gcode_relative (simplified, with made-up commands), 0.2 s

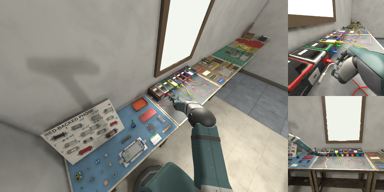R 582 563 55, -1 71 -71, 100 3 2, 0, tips 18 44 106, 19 58 108, 7 45 64. Base. Head 52 50. Camera -13 234 825, 40 51 -77, 79 -62 0

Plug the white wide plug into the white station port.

G91 G1 X-0.2 Y-1.0 Z-2.6
